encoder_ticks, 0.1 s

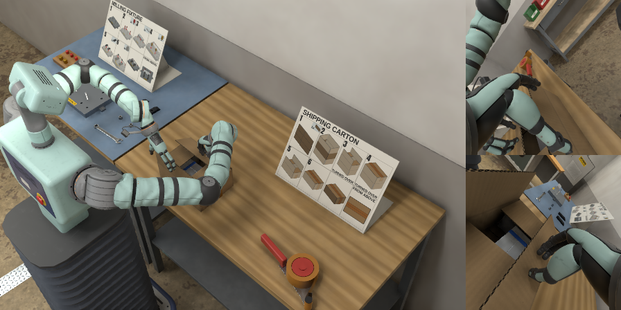R joints 59 48 -59 79 125 -74 -37, 503 -143 146, 0 1 -100, 3 100 1, 26, tips 13 20 104, 18 58 105, 4 59 105. L joints 81 33 -80 108 96 -52 14, 340 -84 200, 1 -1 -100, 3 100 -1, 81, tips 13 19 99, 18 -98 100, 4 -97 101. Torso joints 372. Base. Camera -379 -1250 1643, 46 50 -73, 70 -71 -5
2717,2590,1382,2944,3469,1210,1627,26,13,20,104,18,58,105,4,59,105,2973,2420,1133,3280,3137,1453,2207,81,13,19,99,18,-98,100,4,-97,101,372,0,0,2048

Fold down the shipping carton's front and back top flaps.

2717,2588,1381,2940,3469,1207,1624,27,13,20,105,19,58,106,4,59,105,2944,2405,1127,3232,3145,1463,2147,81,13,18,99,18,-98,100,4,-97,101,372,0,0,2048
